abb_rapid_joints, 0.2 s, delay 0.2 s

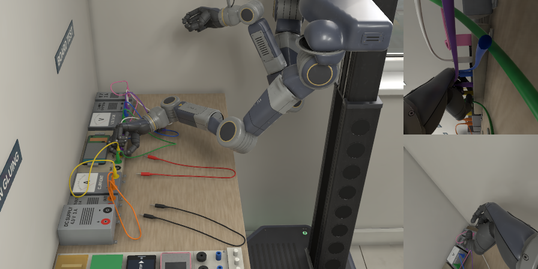R joints -78 40 51 141 -66 -78 71, 434 -195 332, 89 19 -42, 21 -98 0, 10, tips 18 29 107, 18 65 108, 7 43 74, -10 40 66, -21 39 59. L joints -7 44 -60 49 -40 -79 44, 643 111 29, 31 80 -52, -94 17 -29, 0, tips 11 -38 106, 19 -55 109, 6 -45 63, -10 -43 56, -22 -42 51. Torso joints 615. Base. Camera 432 1468 999, -3 -83 -55, -100 3 1
T_ROB_R: MoveAbsJ [-78.4,40.4,50.7,140.6,-66.2,-77.9,71.4], vmax, fine, tool0;
T_ROB_R: g_MoveTo 10.3;
T_ROB_R: Set_thumb [17.7,29.0,106.6];
T_ROB_R: Set_index [17.8,65.3,107.7];
T_ROB_R: Set_middle [6.6,43.2,74.3];
T_ROB_R: Set_ring [-9.7,40.0,66.2];
T_ROB_R: Set_little [-21.4,39.4,59.3];
T_ROB_L: MoveAbsJ [-6.5,44.2,-60.0,49.0,-39.7,-79.3,43.9], vmax, fine, tool0;
T_ROB_L: g_MoveTo 0.0;
T_ROB_L: Set_thumb [11.2,-37.6,106.4];
T_ROB_L: Set_index [19.0,-55.1,108.6];
T_ROB_L: Set_middle [6.4,-44.7,62.9];
T_ROB_L: Set_ring [-9.9,-43.3,55.9];
T_ROB_L: Set_little [-22.3,-42.3,51.1];
Set_torso [614.6];
Set_base [0.0,0.0,0.0];

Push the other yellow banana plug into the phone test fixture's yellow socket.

T_ROB_R: MoveAbsJ [-78.5,40.3,50.7,140.6,-66.2,-77.9,71.5], vmax, fine, tool0;
T_ROB_R: Set_thumb [17.7,28.7,106.6];
T_ROB_R: Set_index [17.8,65.2,107.7];
T_ROB_R: Set_middle [6.6,43.3,74.4];
T_ROB_R: Set_little [-21.2,39.3,58.6];
T_ROB_L: MoveAbsJ [-6.8,44.2,-60.4,48.7,-39.9,-79.9,42.9], vmax, fine, tool0;
T_ROB_L: g_MoveTo 7.9;
T_ROB_L: Set_thumb [16.9,-29.1,107.1];
T_ROB_L: Set_index [17.2,-64.4,107.4];
T_ROB_L: Set_middle [6.4,-43.9,71.1];
T_ROB_L: Set_ring [-9.8,-40.7,64.6];
T_ROB_L: Set_little [-21.5,-39.2,57.7];
Set_base [0.1,0.2,0.0];
